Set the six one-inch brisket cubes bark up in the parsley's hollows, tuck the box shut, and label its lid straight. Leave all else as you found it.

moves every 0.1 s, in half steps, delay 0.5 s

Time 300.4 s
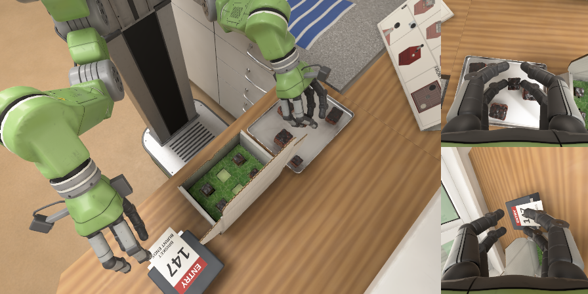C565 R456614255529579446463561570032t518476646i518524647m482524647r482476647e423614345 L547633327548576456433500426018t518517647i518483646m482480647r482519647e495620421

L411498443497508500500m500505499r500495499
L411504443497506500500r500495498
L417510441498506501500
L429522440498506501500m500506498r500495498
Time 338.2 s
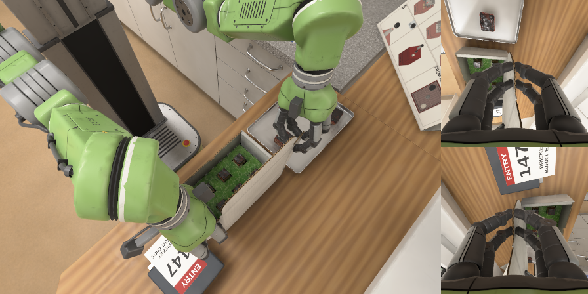C565 R487615262523597491447521582000t518492646i518506646m482507646r482493647e419585316 L533615305507597476578479441000t518505647i518491646m482493647r482506646e484587375

R492502520503540493500 L481502511492462503500
R492502520501538492500 L482502510491462501500
R492500520503536491500 L481500508492462503500
R492502520503538491500 L481502508491462504500
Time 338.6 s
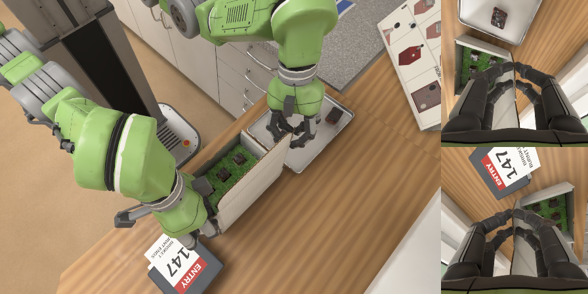C565 R485615266523596485471522593000t518492646i518505646m482507647r482494647e418591320 L530615308514596476591478464000t518505647i518492646m482493647r482506646e481593377

R494502519505538489500 L481504508488464504500
R495504518504536488500 L481504508488464504500
R495504518504536488500 L480504507488464504500
R495504518502536486500 L481504504486464505500
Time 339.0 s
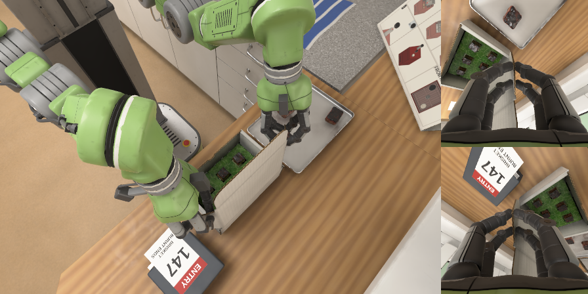C565 R483616269523595479500521598000t518492646i518505646m482507647r482494647e417596324 L527616309519595475597479492000t518505647i518492646m482493647r482506646e477598378

R495504518504536485500 L481504504486464505500
R495504518504536485500 L482504505485464506500
R495504518506536484500 L482504503485464506500
R498506518505536482500 L482506503482464505500
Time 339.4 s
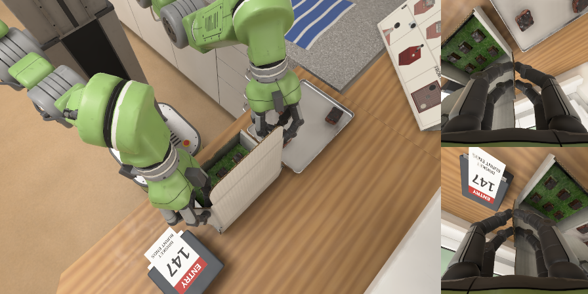C565 R482617272524594475527518595000t518492646i518505646m482507647r482494647e416601327 L524617311523594474596482520000t518505647i518491646m482493647r482506646e474603380

R500504517503536481500 L482506503482466505500
R500506517503534481500 L483506504482466505500
R495508518498528480500 L483508507480472499500
R486516522490516478500e490524514 L479516515476484490500e466552538
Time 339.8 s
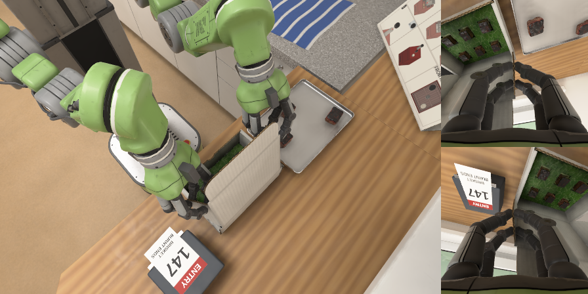C565 R482618275527592471552512584000t518492646i518505646m482507647r482494647e415606330 L521618311527592471588488546000t518505646i518491646m482493647r482506646e471608381

R478524525480506475500 L476524522475494481500
R476530524472500473500 L476530524473500475500
R476532524469498473500 L477534523473502472500
R479534522470498475500 L480536521473502472500
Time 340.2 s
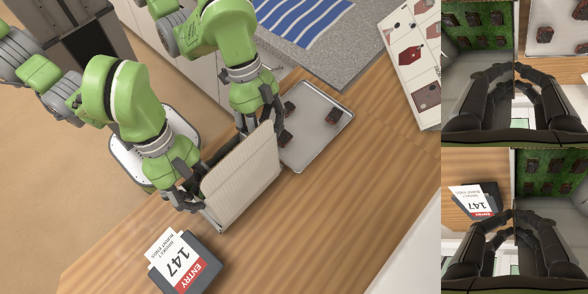C565 R482619278530589466573501568000t518492646i518505646m482507647r482494647e413612333 L518619312532589467574499568000t518505646i518491646m482493647r482506646e468613383

R481532518473498475500 L484534519474502474500
R486528515476498480500 L486530515478502479500
R492520510484498487500 L491522511484502484500
R496508505493498493500
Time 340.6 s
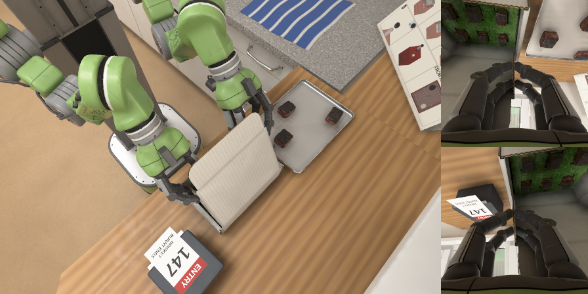C565 R479623283542578453578497563000t518492646i518505646m482507647r482494646e403625342 L514623315544578455569504572000t518505646i518491646m482493647r482506646e460626393

hold
hold
Rt500496499i500504500m500500498r500498499
Rt500494500m500503500r500497500
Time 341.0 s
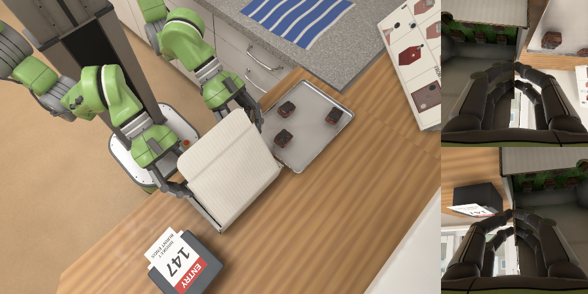C565 R475629286554560440576496565000t518492646i518505646m482507647r482494647e387637353 L511629318555560442570504571000t518505646i518491646m482493647r482506646e450638410

Rt500488504m500503500r500492503
Rt500488503i500504500m500504499r500492502
Rt500488503i500505501m500504500r500492503
Rt500487502i500505501m500504500r500492502
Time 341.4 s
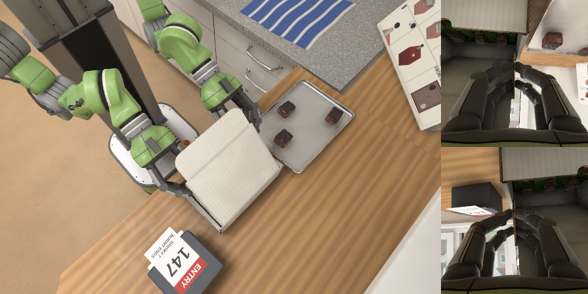C565 R475630286556556439575496566000t518492646i518505646m482507647r482494647e384639355 L510630319557556440571504570000t518505646i518491646m482493647r482506646e448640413

Rt500487502i500505501m500505501r500492502
Rt500487501i500504500r500491502
Rt500487501r500491502
Rt500487500r500491501
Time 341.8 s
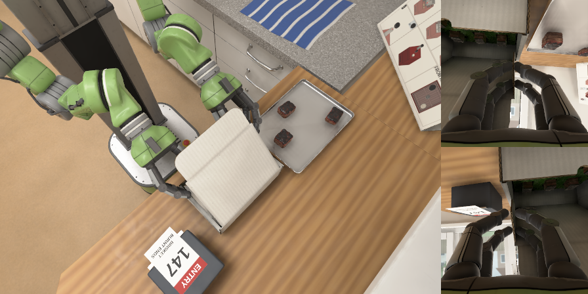C565 R475630286556556439575496566012t518481649i518509646m482510646r482487648e384639355 L510630319557556440571504570000t518505646i518491646m482493647r482506646e448640413

Rt500487499r500491501
Rt500487499r500491501
R495498503t500488499r500491501
R481486518t500491499r500491500
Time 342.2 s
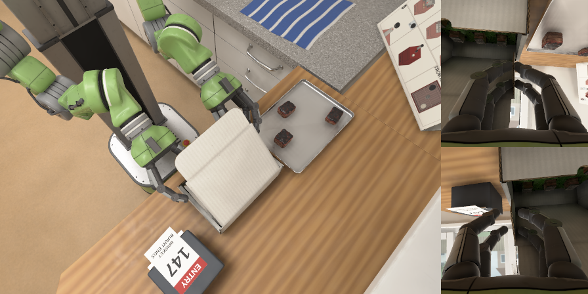C565 R475630286556556439575496566033t518466651i518515647m482515646r482478651e384639355 L510630319557556440571504570000t518505646i518491646m482493647r482506646e448640413

R465474530498498501500t500492499r500491500
R457472518491490511500t500494499r500491500
R454478498484478523500t500495499r500491499 Lm500523488
R453480482480470531500t500495499r500491499
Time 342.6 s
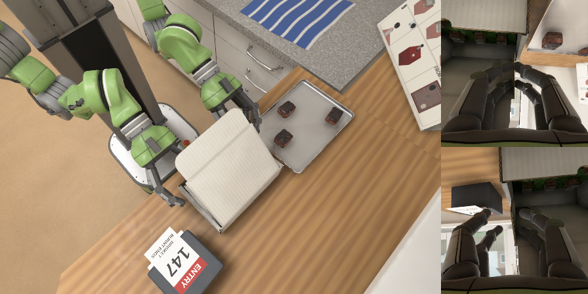C565 R475630286556556439575496566050t518450650i518516647m482516647r482467652e384639355 L510630319557556440571504570000t518505646i518491646m482493647r482506646e448640413

R456482475478466535500r500491499
R458482468474460540500t500497500r500491499
R461484461469454543500t500497500r500491499
R473484458466448546500t500497500r500491498
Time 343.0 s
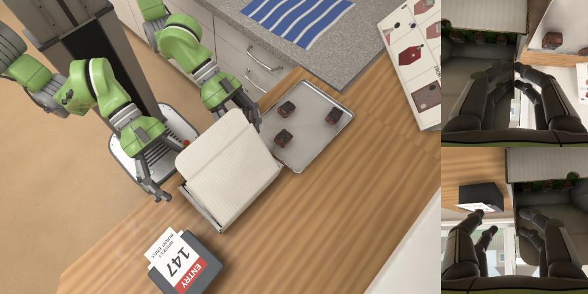C565 R469626290556556439573500568061t518439649i518516647m482516647r482457653e381639357 L510630319557556440571504570000t518505646i518491646m482493647r482506646e448640413

R487486458463444545500t500496499r500491498
R502486454462440544500t500495499r500491498
R511486453462436544500t500495499r500491498
R517486454464436542500t500496499r500491497
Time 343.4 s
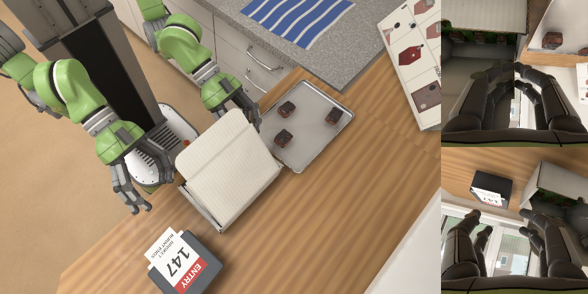C565 R460623285556561444551528581066t518434648i518516647m482516647r482447652e380637354 L510630319557556440571504570000t518505646i518491646m482493647r482506646e448640413

R516486457463438541500t500495498r500492497
R515486458464438540500t500494498
R514486461466440538500r500497499
R516488460466442538500
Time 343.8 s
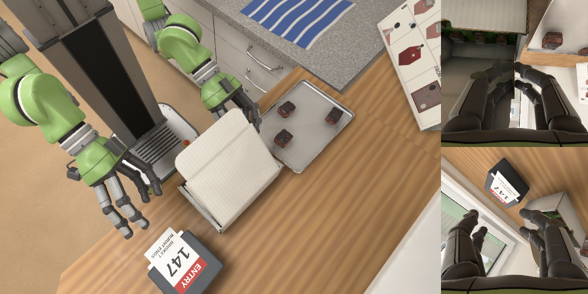C565 R457620276557566451504558582071t518429648i518516647m482516647r482436650e383632347 L510630319557556440571504570000t518505646i518491646m482493647r482506646e448640413

R518490463466442536500
R525492466466440536500t500501500
R533500470466440536500
R550514480465436534500
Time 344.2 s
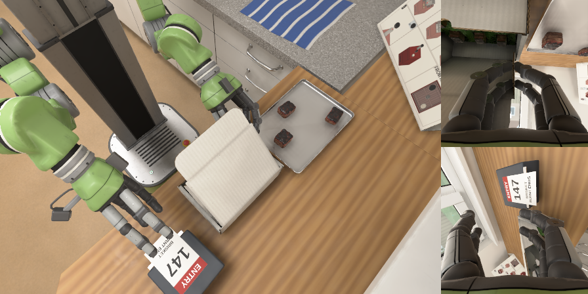C565 R461618267557572459452569555077t518423646i518516647m482516647r482427647e389625336 L510630319557556440571504570000t518505646i518491646m482493647r482506646e448640413

R568528492467432530500
R583540503469434526500t500499500
R590548510473438524500
R594552515473440521500
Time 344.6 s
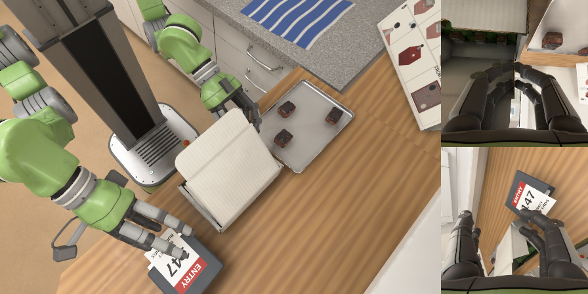C565 R465616259553578466420559511080t518420645i518516647m482516647r482426646e395616327 L510630319557556440571504570000t518505646i518491646m482493647r482506646e448640413

R587554517477446519500t500501500
R569554518484462511500
R550550519492480506500
R531540517
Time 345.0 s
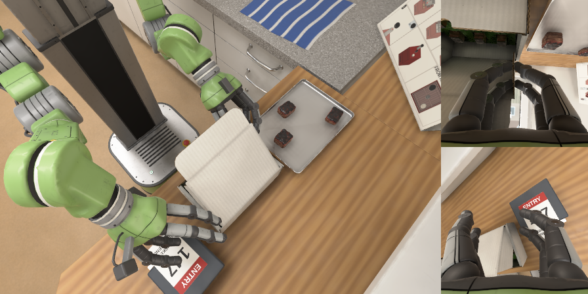C565 R478622256549582472416536460079t518421645i518516647m482516647r482426646e403610323 L510630319557556440571504570000t518505646i518491646m482493647r482506646e448640414

R517524510499498498500t500499500
R506512505 Lt500487494i500519490m500523487r500482491
hold
hold
